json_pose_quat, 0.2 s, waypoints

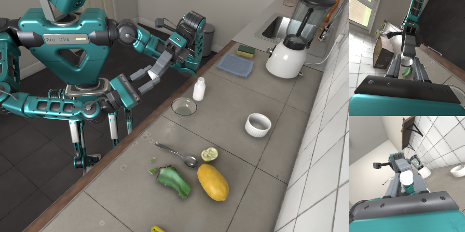R 363 296 237, -36 87 34, 73 49 -47, 33. L 358 310 244, 58 -66 -48, -57 9 -81, 34. Camera 912 248 638, -67 16 -73, 16 98 6
{"right": {"position": [0.363, 0.296, 0.237], "rotation": [0.775, -0.433, -0.378, -0.263], "gripper": 0.033}, "left": {"position": [0.358, 0.310, 0.244], "rotation": [0.087, -0.451, 0.732, -0.503], "gripper": 0.034}}

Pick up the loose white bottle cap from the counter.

{"right": {"gripper": 0.030}, "left": {"gripper": 0.044}}
